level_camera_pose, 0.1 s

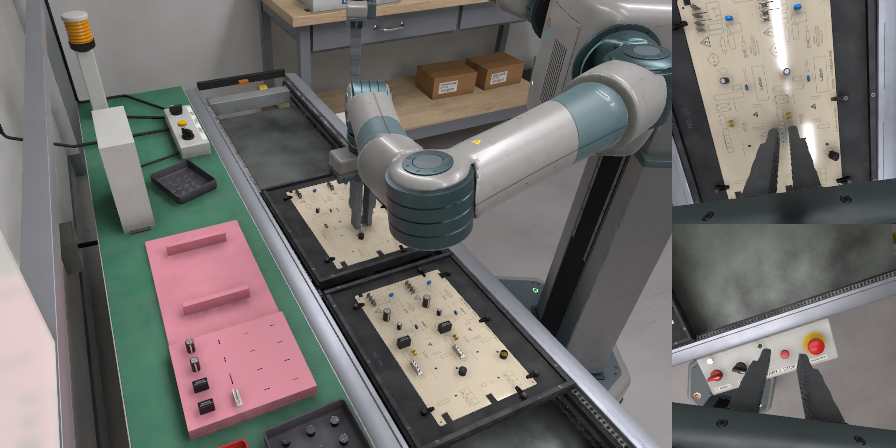R 53 511 1291, 0 100 0, 4 0 100, 36. L 59 656 851, 0 100 0, 91 0 42, 14. Base. Camera 662, 1 62 79, 100 -1 0
R513628573500600500504500600036 L515664463500600500591500542014 B500500500

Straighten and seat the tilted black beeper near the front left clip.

L518660462
